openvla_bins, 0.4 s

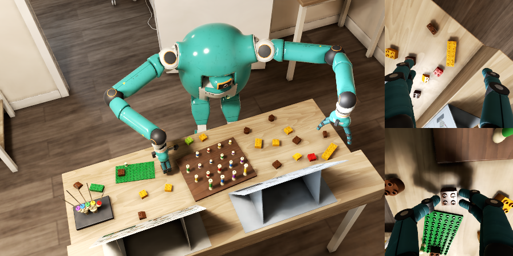R -137 181 1859, 5 60 79, 39 72 -57, 35, tips 0 -25 144, 12 27 146, -12 27 146. L 655 26 1763, 7 61 79, 76 48 -43, 126, tips 0 75 145, 12 -74 147, -12 -74 147. Base. Camera 2362, -6 -61 -79

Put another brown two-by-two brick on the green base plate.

128 129 130 128 128 128 59 128 130 128 128 127 129 128 127 129 128 128 128 128 128 128 255 128 128 128 128 128 128 128 128 128 128 128 128
